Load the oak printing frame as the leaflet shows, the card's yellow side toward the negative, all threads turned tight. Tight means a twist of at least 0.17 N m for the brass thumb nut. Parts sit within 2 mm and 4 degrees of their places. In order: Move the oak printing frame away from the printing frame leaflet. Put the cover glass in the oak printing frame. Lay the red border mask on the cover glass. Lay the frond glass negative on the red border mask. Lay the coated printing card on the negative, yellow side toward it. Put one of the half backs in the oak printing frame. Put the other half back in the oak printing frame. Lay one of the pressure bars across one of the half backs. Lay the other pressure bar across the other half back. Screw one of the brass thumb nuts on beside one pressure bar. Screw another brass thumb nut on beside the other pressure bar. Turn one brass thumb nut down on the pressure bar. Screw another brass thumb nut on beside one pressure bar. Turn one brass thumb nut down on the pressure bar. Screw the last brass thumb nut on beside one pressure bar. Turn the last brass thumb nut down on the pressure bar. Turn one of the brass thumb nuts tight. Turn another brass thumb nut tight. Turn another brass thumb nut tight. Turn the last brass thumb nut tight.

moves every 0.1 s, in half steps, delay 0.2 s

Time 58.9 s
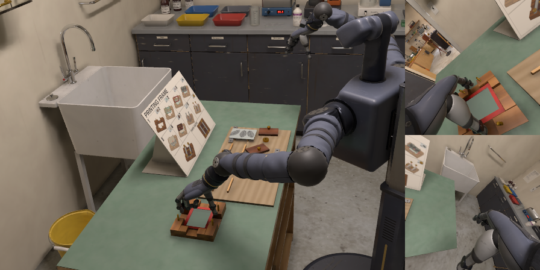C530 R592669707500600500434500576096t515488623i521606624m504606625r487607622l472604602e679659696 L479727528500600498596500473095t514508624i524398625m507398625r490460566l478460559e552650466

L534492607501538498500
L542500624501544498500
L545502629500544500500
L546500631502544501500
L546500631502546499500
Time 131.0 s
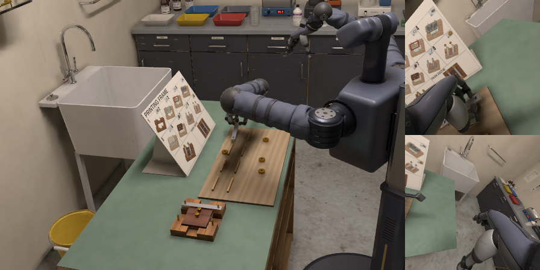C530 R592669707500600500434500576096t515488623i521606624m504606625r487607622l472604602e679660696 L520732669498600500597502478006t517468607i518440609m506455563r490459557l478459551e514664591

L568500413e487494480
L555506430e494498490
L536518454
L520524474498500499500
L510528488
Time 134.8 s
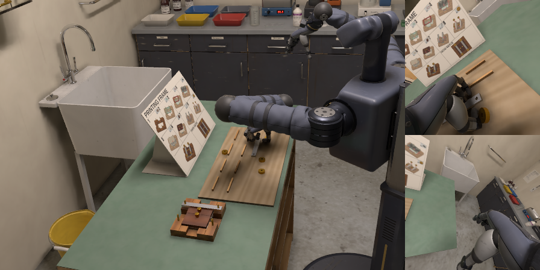C530 R592669707500600500434500576096t515488623i521606624m504606625r487607622l472604602e679659696 L540739644499600501597501477019t517478607i517430608m506456573r490460563l479461557e509668585

L498450485
L491456464r500500501
L488474447500498500500e479478457
L486496440
L488514445
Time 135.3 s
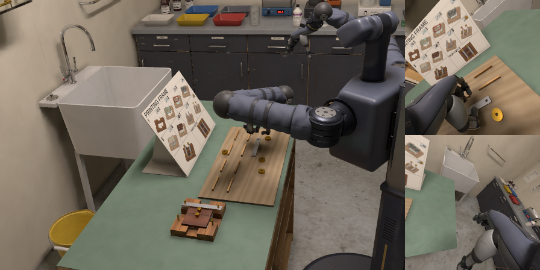C530 R592669707500600500434500576096t515488623i521606624m504606625r487607622l472604602e679659696 L539729640498600500597502477017t517476607i517431608m506456574r490460566l479461559e507662581

L493524467
L496526486
L499520496
L500510500
L500504500
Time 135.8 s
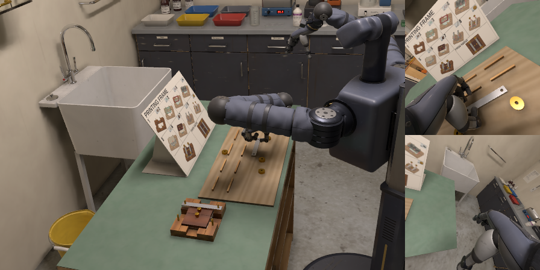C530 R592669707500600500434500576096t515488623i521606624m504606625r487607622l472604602e679660696 L536732629498600501598502478017t517476607i517431608m506456574r490460566l479461559e503663572

hold
hold
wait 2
L501514498500504500500i500501500
L499528498500508500500t501497499i501504499r500500499
L499532498t500498500i500501500r500500501
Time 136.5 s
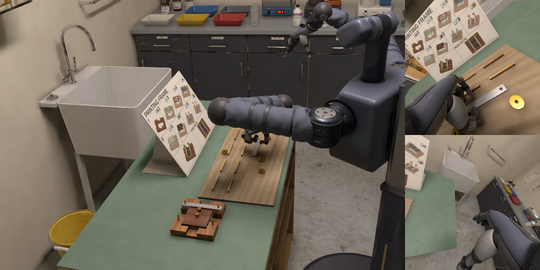C530 R592669707500600500434500576096t515488623i521606624m504606625r487607622l472604602e679660696 L536733629498600500598502478017t517476607i517431608m506456574r490460566l479461559e503664572

L499526498500502500500t500497499i500503499r500500499
L500520500t501500500i500499500r500500501
L502514501t500501500e501502504
L502508501
hold
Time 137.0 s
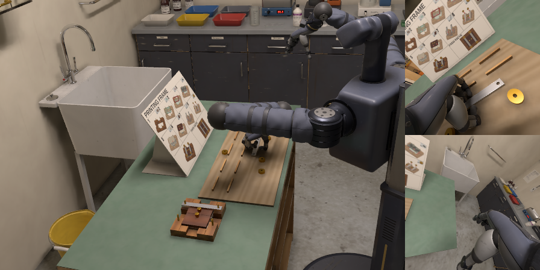C530 R592669707500600500434500576096t515488623i521606624m504606625r487607622l472604602e679660696 L536740629498600500597502474013t517473606i517434607m506456574r490460566l479461559e503668572

hold
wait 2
Lt500496501i500504501
hold
L501500498i500505500
Lt501497500i501505500
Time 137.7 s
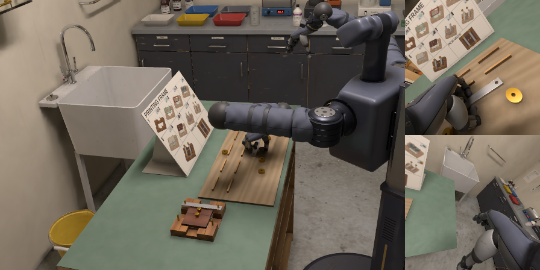C530 R592669707500600500434500576096t515488623i521606624m504606625r487607622l472604602e679659696 L536741629498600500597502474012t517472606i517435608m506456574r490460566l479461559e503668573

Li501505500
Li500501500
Lt500499498i500503498r500500499
Lt500495497i501506497m500500497r500500497l501499498
L500498500t501493496i502508495
L500486500i502508496m500500497r500500497l501500497
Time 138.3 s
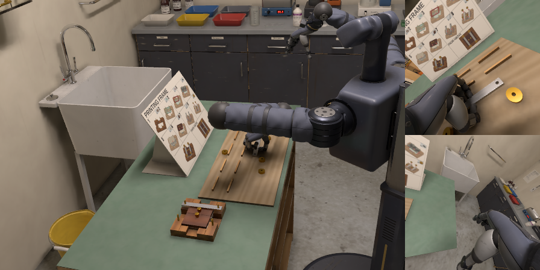C530 R592669707500600500434500576096t515488623i521606624m504606625r487607622l472604602e679659696 L536741629498600500597502474007t518469606i518439607m507456574r490460566l479461559e503668573

L500474500t501491497i502510496m500500497r500500497l500500498
L500470500i501510496m500500497r500500497l500500498
L500468500t500492496m500500497r500500497l500500498
L498468499
L499468498500502500500m500500497r500499497l500499498
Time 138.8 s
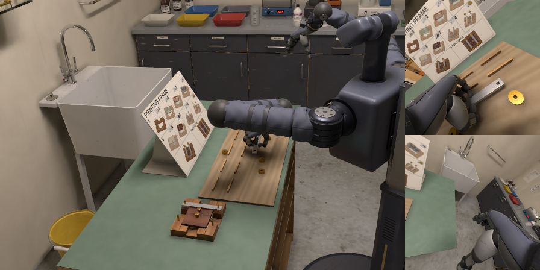C530 R592669707500600500434500576096t515488623i521606624m504606625r487607622l472604602e679659696 L536736629498600500597502475006t518468607i519440608m507456568r490460561l479460555e503666572

L495470495500504500500
L489472489500506500500m500500497r500499498l500499498e494476476
L475478470500514500500e487476444
L458484451500522500500m500499498r499499498l500499498
L438492431502530499500
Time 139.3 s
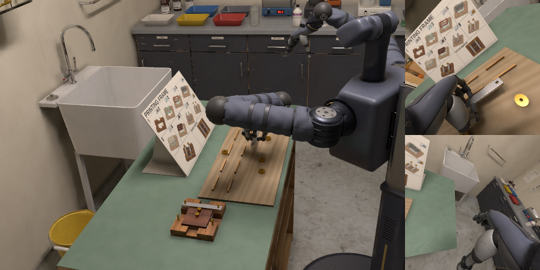C530 R592669707500600500434500576096t515488623i521606624m504606625r487607622l472604602e679659696 L534728627498600500596502470006t518468607i518440608m507456564r490459558l478459552e502661568

L428496417502538499500
L426498409501542498500
L426500407500542500500
L428500407502542501500
L431500404502542499500
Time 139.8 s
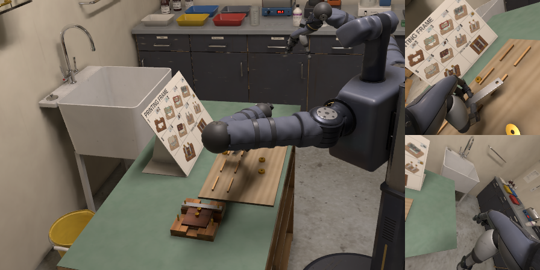C530 R592669707500600500434500575096t515488623i521606624m504606625r487607622l472604602e679659696 L516726606500600501581501441006t518468607i518440608m507455563r490458556l478458551e499661526

L434498403502542499500
L436498403502542501500
L440500404500542500500
L444500405500542500500
L446500404500542500500
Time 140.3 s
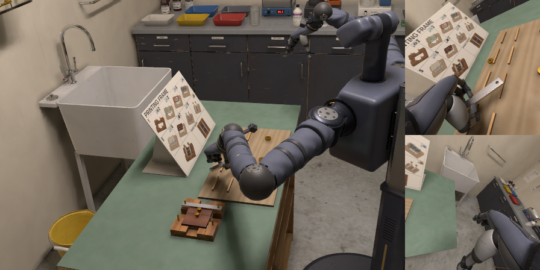C530 R592669707500600500434500576096t515488623i521606624m504606625r487607622l472604602e679659696 L498726581501600503553502415006t518468607i518440608m507455563r490458556l478458551e523672482

L448500402500542500500
L451500399499544498500
L454500396499544498500
L457498394501544498500e504516499
L459498393500546500500
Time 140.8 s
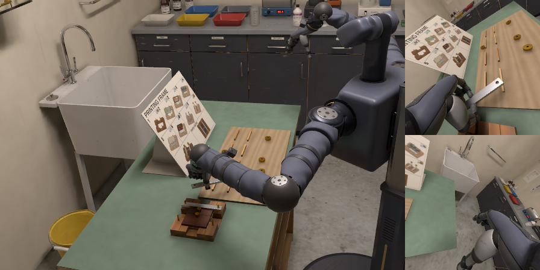C530 R592669707500600500434500576096t515488623i521606624m504606625r487607622l472604602e679659696 L484726554504600502517501401006t518468607i518440608m507455563r490458556l478458551e537674471

L463500396498544499500
L467502402497542497500
L474504422497534497500
L482506447498524499500
L492508471498514499500
